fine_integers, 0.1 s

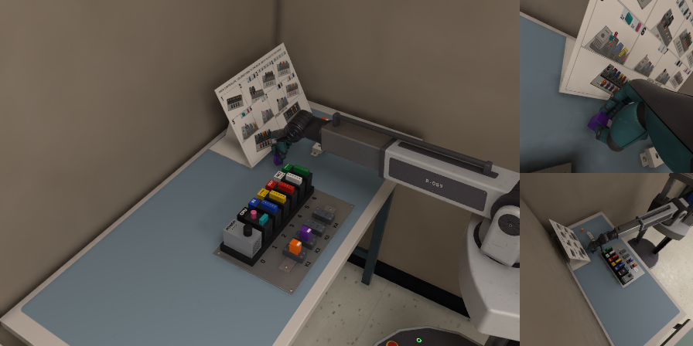R 707 -389 43, 0 0 -100, 62 -79 0, 17, tips 15 32 121, 23 65 122, 7 64 122, -8 29 72, -17 31 62. Base. Camera 448 968 1142, 18 -74 -65, -97 -24 1
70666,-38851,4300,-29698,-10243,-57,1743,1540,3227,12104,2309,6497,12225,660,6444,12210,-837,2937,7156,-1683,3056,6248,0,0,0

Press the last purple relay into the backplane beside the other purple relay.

70708,-38827,4606,-29697,-10243,-59,276,1639,4453,11697,2240,5934,12105,617,5767,11964,-842,2867,6845,-1580,3050,5934,-5,1,0
